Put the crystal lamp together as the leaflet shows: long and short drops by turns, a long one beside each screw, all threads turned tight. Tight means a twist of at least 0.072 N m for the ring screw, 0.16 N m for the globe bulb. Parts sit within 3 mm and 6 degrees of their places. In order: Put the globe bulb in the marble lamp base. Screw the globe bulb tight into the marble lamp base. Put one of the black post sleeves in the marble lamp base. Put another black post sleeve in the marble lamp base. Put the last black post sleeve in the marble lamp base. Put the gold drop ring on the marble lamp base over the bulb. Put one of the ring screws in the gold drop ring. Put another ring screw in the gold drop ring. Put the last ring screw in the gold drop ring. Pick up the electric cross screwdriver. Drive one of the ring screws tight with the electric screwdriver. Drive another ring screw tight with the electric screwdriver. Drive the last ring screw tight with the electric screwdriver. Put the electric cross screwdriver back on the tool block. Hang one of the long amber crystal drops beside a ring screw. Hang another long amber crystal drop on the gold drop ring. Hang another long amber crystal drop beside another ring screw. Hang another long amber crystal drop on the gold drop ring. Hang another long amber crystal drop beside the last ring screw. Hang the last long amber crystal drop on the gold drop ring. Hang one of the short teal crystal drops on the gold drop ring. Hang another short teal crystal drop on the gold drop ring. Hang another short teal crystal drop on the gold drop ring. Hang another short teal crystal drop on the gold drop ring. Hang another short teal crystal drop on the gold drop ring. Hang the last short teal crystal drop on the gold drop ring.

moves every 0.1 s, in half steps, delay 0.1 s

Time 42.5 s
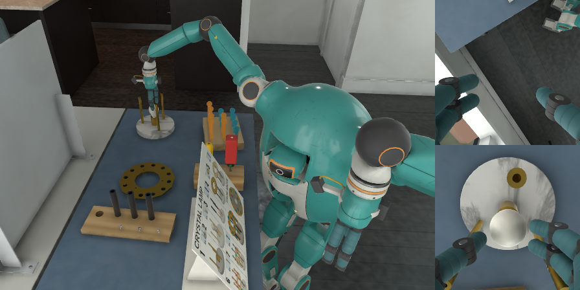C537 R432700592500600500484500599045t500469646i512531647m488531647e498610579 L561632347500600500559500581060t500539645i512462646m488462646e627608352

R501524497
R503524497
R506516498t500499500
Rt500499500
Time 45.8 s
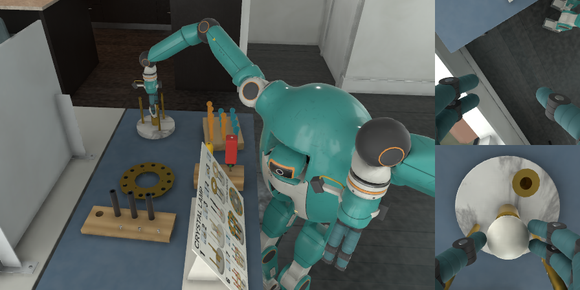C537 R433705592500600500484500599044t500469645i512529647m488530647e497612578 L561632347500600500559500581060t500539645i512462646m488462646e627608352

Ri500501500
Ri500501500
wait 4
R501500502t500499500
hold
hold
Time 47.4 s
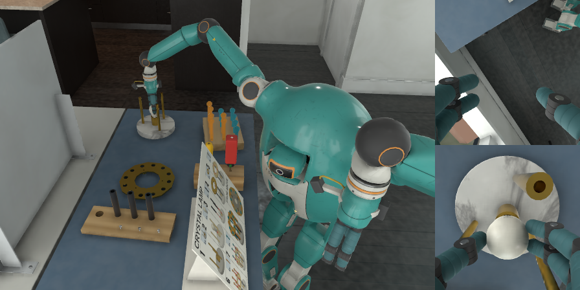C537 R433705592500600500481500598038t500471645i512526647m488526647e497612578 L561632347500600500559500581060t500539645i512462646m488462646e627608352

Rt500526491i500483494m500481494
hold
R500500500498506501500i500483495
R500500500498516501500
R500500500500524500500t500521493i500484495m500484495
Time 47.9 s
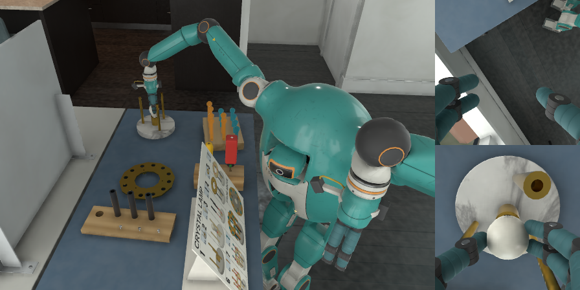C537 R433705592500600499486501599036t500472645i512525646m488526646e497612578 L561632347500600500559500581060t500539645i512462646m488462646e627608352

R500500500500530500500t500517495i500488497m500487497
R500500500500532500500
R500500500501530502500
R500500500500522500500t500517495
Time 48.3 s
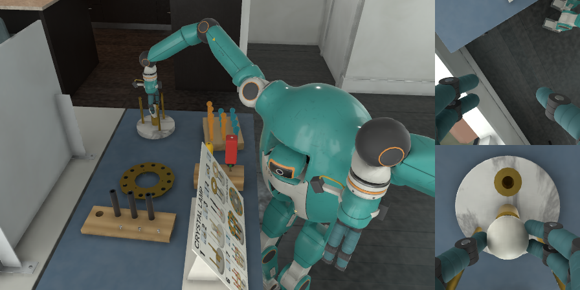C537 R433705592500600500509500600037t500472645i512525646m488526647e497611578 L561632347500600500559500581060t500539645i512462646m488462646e627608352

R501500502500510500500
Rt500518494i500487496m500486496
Rt500520493i500485495m500484495
Rt500523493i500483495m500482495
Rt500512497i500491498m500491498
R500498500t500499500i500500501m500500501
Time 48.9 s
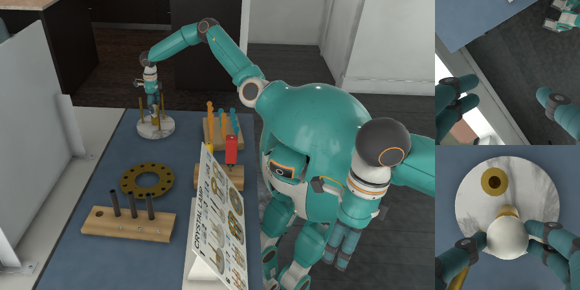C537 R433705592500600500513500599037t500472645i512525646m488526646e496611578 L561632347500600500559500581060t500539645i512462646m488462646e627608352

R500498500500490500500t500499500i500502500m500502500
R500500500500474500500t500498500i500503500m500503500
R500502500500462500500t500498500
R500502500500458500500i500502500m500502500
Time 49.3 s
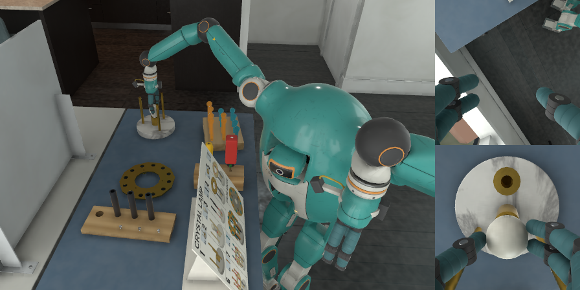C537 R433705592500600500496500600042t500469645i512528647m488528647e497612578 L561632347500600500559500581060t500539645i512462646m488462646e627608352

R500500500500466500500
R500500500500482500500
hold
R502500499
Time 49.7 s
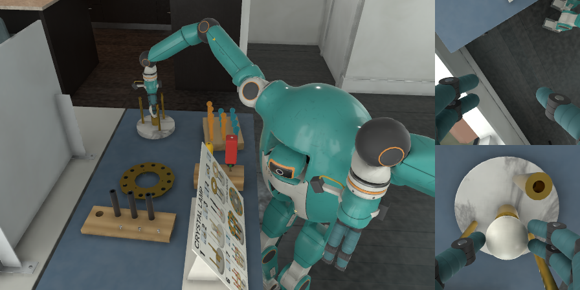C537 R432705592500600500480500598044t500468645i512529647m488529647e497612578 L561632347500600500559500581060t500539645i512462646m488462646e627608352

hold
Rt500505500i500495500m500495500
hold
Rt500505500i500495500m500495500
Rt500504499i500497499m500496499
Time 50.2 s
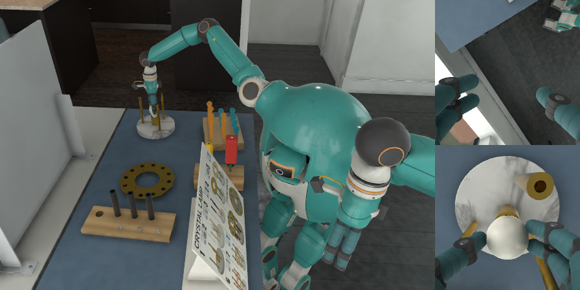C537 R433705592500600500480500598038t500471645i512526647m488527647e497612578 L561632347500600500559500581060t500539645i512462646m488462646e627608352

Rt500513496i500490497m500489497
Rt500522493i500484495m500483495
R500500500500506500500t500524491i500482494m500481494
R500500500500518500500t500524491i500481494m500481494
R500500500500526500500t500521493i500483495m500483495
R501500502500530500500t500522492i500482495m500482494e504504505
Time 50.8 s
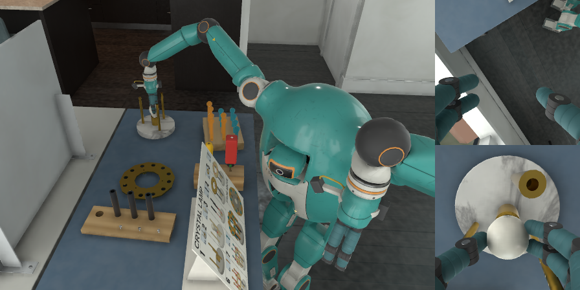C537 R433705592500600500491500600036t500472645i512525646m488526647e496612578 L561632347500600500559500581060t500539645i512462646m488462646e627608352

R501500502500530500500t500524492m500481494
R500500500501530502500
R500500500500522500500i500482494
R501500502500510500500
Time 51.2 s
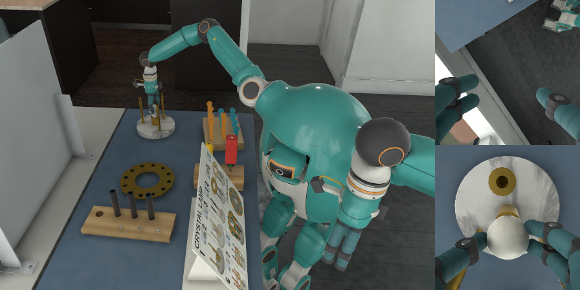C537 R433705592500600500511500599036t500472645i512525646m488526647e497612579 L561632347500600500559500581060t500539645i512462646m488462646e627608352

R501500502500504500500
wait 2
Rt500512497i500491498m500490498
R500498500500498500500t500501500i500500501m500499500
R500498500500484500500t500499500i500502500m500502500
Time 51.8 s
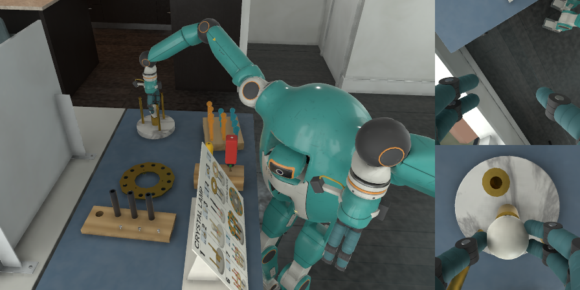C537 R433705592500600500512500599037t500472645i512525646m488526647e497612579 L561632347500600500559500581060t500539645i512462646m488462646e627608352

R500500500500468500500t500498500i500503500m500503500
R500502500500460500500t500498499i500503499m500503499
R500502500498458501500m500502500
R500500500498474501500t500499500
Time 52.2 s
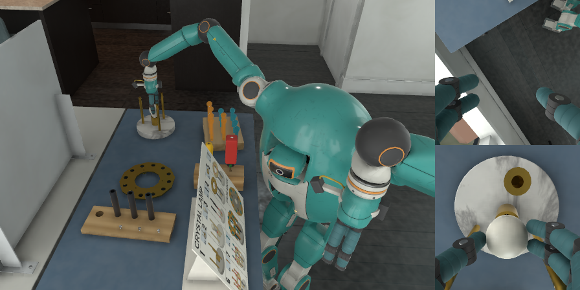C537 R433705592500600500488500599043t500469645i512528646m488529646e497612579 L561632347500600500559500581060t500539645i512462646m488462646e627608352

R500498500500490500500
hold
hold
Rt500504500i500497500m500495500
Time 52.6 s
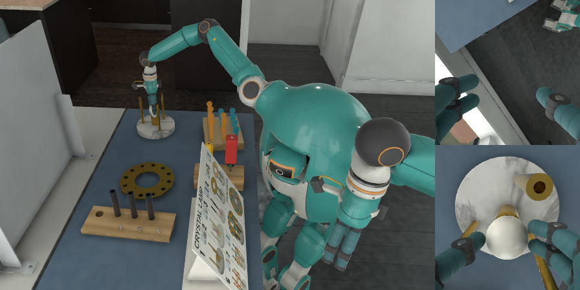C537 R433705592500600500480500598045t500468645i512529646m488530647e497612579 L561632347500600500559500581060t500539645i512462646m488462646e627608352

Rt500505500i500496500
Rm500495500
Rt500499500i500496501m500499500
Rt500504499i500498500m500496499
Rt500514496i500491498m500489497
Rt500523492i500485495m500483494
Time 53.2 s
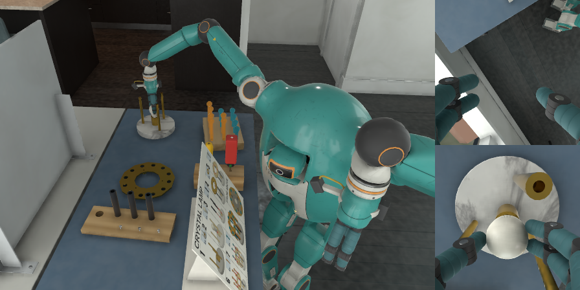C537 R433705592500600500480500598037t500471645i512525646m488526647e497612579 L561632347500600500559500581060t500539645i512462646m488462646e627608352

Rt500525491i500483494m500481494
R500500500500502500500m500481494
R500500500500512500500i500483495
R500500500501522502500t500521493i500485496m500483495
R500500500501528502500t500523492i500484495m500482494
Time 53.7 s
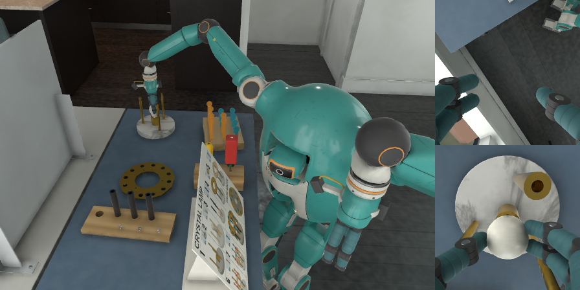C537 R433705592500600500486500599036t500472645i512525646m488525646e497612579 L561632347500600500559500581060t500539645i512462646m488462646e627608352

R500500500500532500500t500524492i500483495m500481494
R501500502500532500500
R501500502500528500500
R503500501500518500500
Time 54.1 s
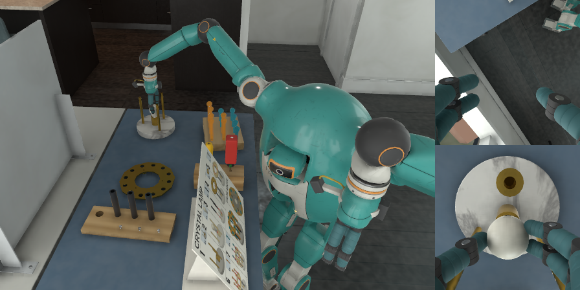C537 R432705592500600500507500600035t500472645i512524646m488526646e497612578 L561632347500600500559500581060t500539645i512462646m488462646e627608352

hold
hold
Rt500518494i500488496m500485496
R503492501t500506499i500496499m500495499
R503456501t500499500i500501500m500501500
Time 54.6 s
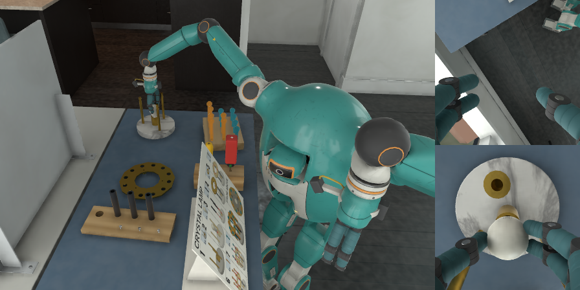C537 R432705592500600500512500599036t500472645i512524646m488526647e497612578 L561632347500600500559500581060t500539645i512462646m488462646e627608352

R502416499t500498500i500502500m500502500
R502404499t500495500i500506500m500506500
R500420500t500496500
R498456501i500505500
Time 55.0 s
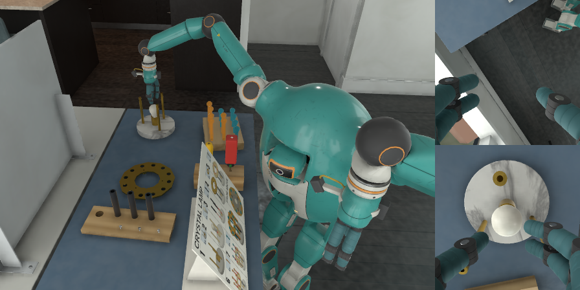C537 R433688592500600500513500599041t500470645i512527646m488528646e502606578 L561632347500600500559500581060t500539645i512462646m488462646e627608352

hold
hold
hold
R495492455500496500500t500503500i500497500m500496500
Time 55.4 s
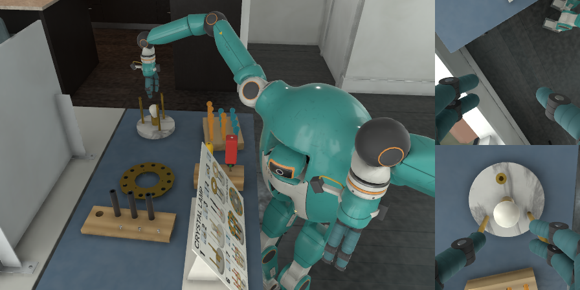C537 R433685592500600500513500599045t500468645i512531646m488531646e503606578 L561632347500600500559500581060t500539645i512462646m488462646e626608352

R489484409500490500500t500504500i500496500m500495500
R488484386500488500500
R487488376500488500500t500504500i500496500m500495500
R486494374500486500500t500504500i500496500
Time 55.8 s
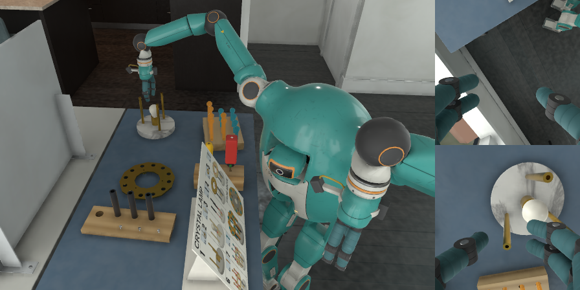C537 R431682573500600500506500600038t500472645i512527646m488526646e502604577 L561632347500600500559500581060t500539645i512462646m488462646e626608352

R486498374498486501500t500505499m500496499
R485502372498486501500t500502500m500499500
R487504372497486499500t500506499i500496499m500495499
R487504372497486499500t500498501i500501501m500501501
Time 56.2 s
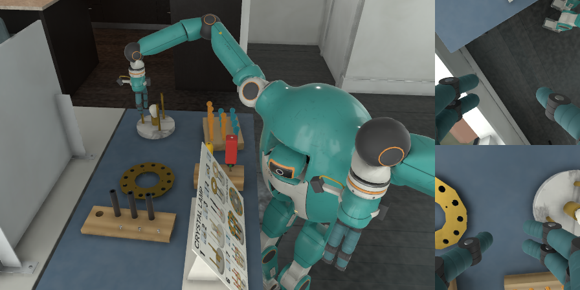C537 R428681545500600500495500600030t500476644i512524646m488523646e493612575 L561632347500600500559500581060t500539645i512462646m488462646e626608352

R486502374500488500500t500505499i500496499m500496499
R486504374500488500500t500497501i500501501m500502501
R486504374498486501500
R487504372498486501500e424576425
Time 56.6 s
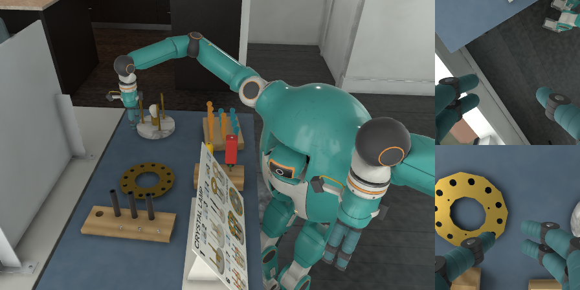C537 R425682517500600500485500599027t500478645i512522646m488521646e476631567 L561632347500600500559500581060t500539645i512462646m488462646e626608352

R487504372500486500500
R488502373500486500500m500501500
R488502373500486500500
R488504373501486502500
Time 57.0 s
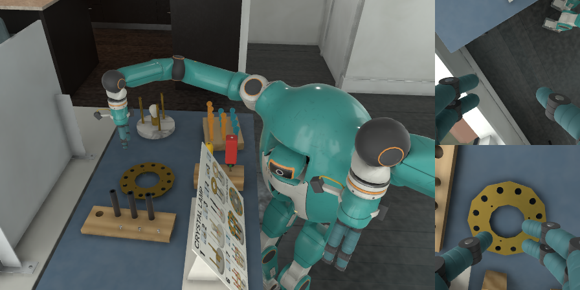C537 R422683489500600500475500597031t500475645i512523647m488523647e462643545 L561632347500600500559500581060t500539645i512462646m488462646e626608352

R488506375501486502500
R488508375498486501500
R489514382498488501500
R492538417501492502500
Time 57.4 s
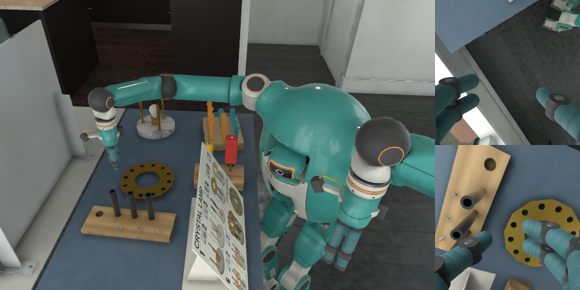C537 R419684462501600500465501594031t500475645i512523647m488523647e458647519 L561632347500600500559500581060t500539645i512462646m488462646e626608352

R495556457501496502500
R497542486498498501500
R499516498
hold
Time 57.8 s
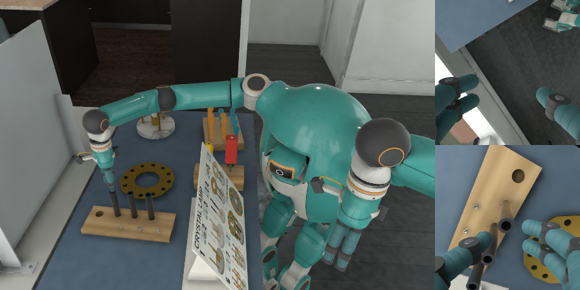C537 R418693453500600500462500592031t500475645i512523647m488523647e458650514 L561632347500600500559500581060t500539645i512462646m488462646e626608352

R500500500
R500504500
R500524496
R503544492
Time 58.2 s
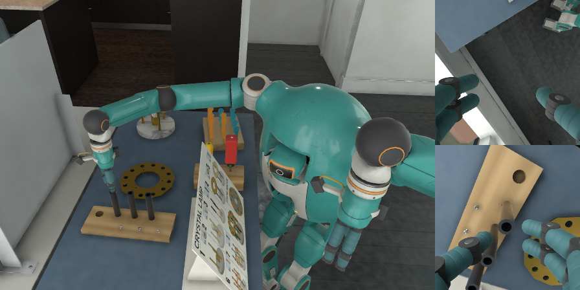C537 R418693453500600499462500592031t500475645i512523647m488523647e458651514 L561632347500600500559500581060t500539645i512462646m488462646e626608352

R502548495e503516501
R500540500
R501524502
hold
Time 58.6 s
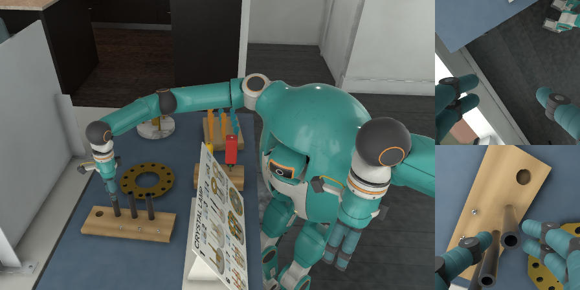C537 R418703452500600500462500592031t500475645i512523647m488523647e458655514 L561632347500600500559500581060t500539645i512462646m488462646e626608352

hold
hold
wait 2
R498500501
hold
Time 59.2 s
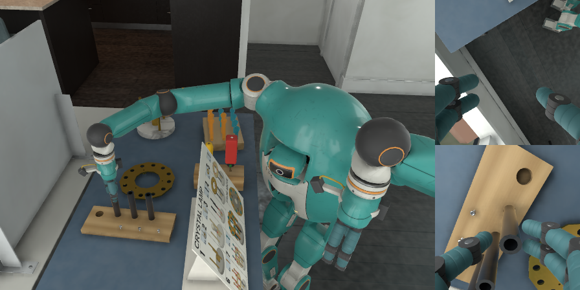C537 R418703452500600500462500592031t500475645i512523647m488523647e458655514 L561632347500600500559500581060t500539645i512462646m488462646e626608352

hold
R499498498
hold
R500500500
Rt500508500i500491500m500491500
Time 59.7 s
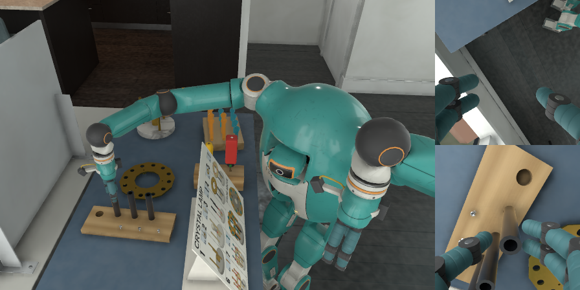C537 R418703452500600500462500592031t500475645i512523647m488523647e458654514 L561632347500600500559500581060t500539645i512462646m488462646e626608352

Rt500502499i500498499m500497499
Rt500511496i500491497m500491497
Rt500504500i500495500m500495500
Rt500502501i500497501m500497501
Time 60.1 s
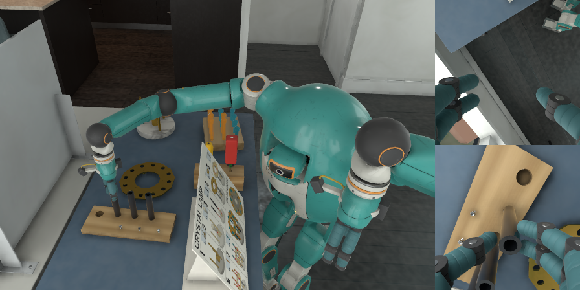C537 R418703452500600500462500592015t500484643i512516645m488516645e458654514 L561632347500600500559500581060t500539645i512462646m488462646e626608352

Rt500495502i500502501m500503501
Rt500507498i500495498m500495498
Rt500520492i500485494m500485494
Rt500527487i500479491m500479491
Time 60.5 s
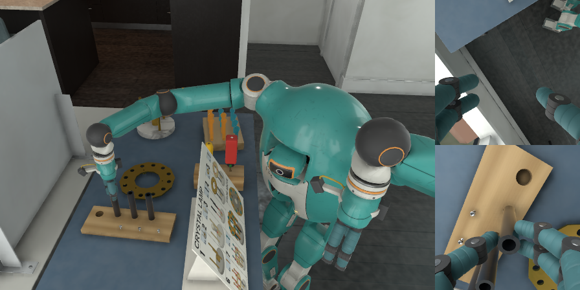C537 R418703452500600500462500592011t500486644i512514645m488514645e458655514 L561632347500600500559500581060t500539645i512462646m488462646e626608352

Rt500523488
R500496500
R500488500t500521490i500482493m500483493
R501462504t500520490
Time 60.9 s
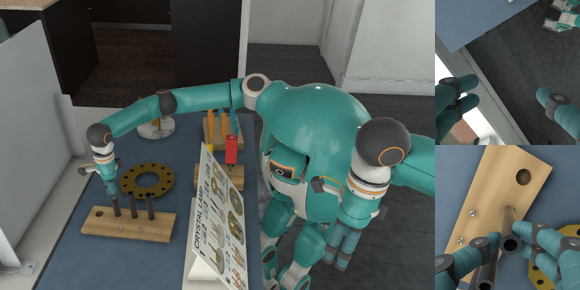C537 R418702452500600500462500592009t500487644i512513645m488513645e458654514 L561632347500600500559500581060t500539645i512462646m488462646e626608352

R504426511i500483493
R512406530t500519491m500484494
R526406559t500518491i500484493m500485494e499444561
R534414583e506428590
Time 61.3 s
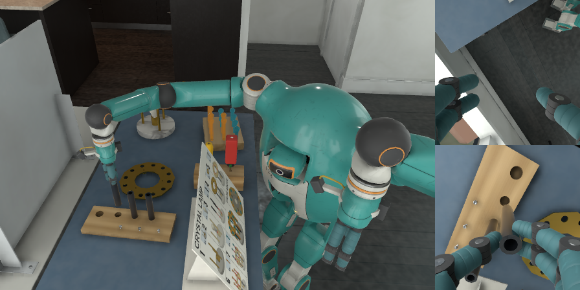C537 R421684459500600500462500592009t500487644i512513646m488513646e458645521 L561632347500600500559500581060t500539645i512462646m488462646e627608352

R536420593t500517492i500485494e516432597
R536434600t500516492m500486494e522454597
R536448606e532462601
R538456614
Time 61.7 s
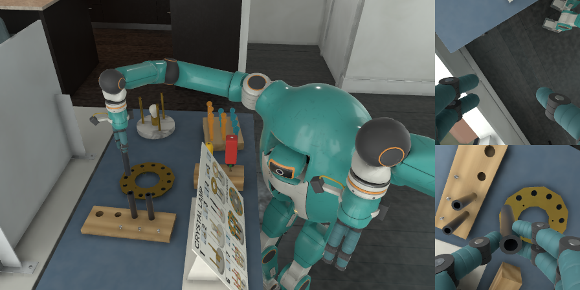C537 R429670481499600500462500592010t500486644i512513646m488513646e463634544 L561632347500600500559500581060t500539645i512462646m488462646e626608352

R536458617t500516493i500486494
R535466619m500487495
R530464617
R528464618
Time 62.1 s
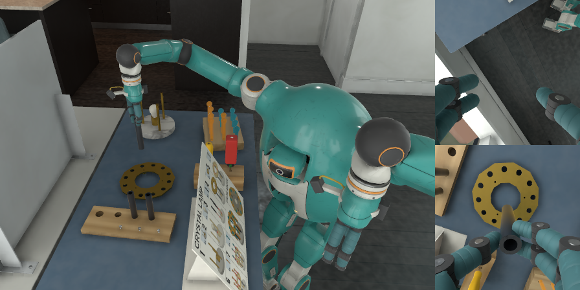C537 R437661506499600499462500592010t500486644i512513646m488513646e477623566 L561632347500600500559500581060t500539645i512462646m488462646e627608352

R527464621
R525462620502500499500
R521462621t500515493i500487494
R516464621
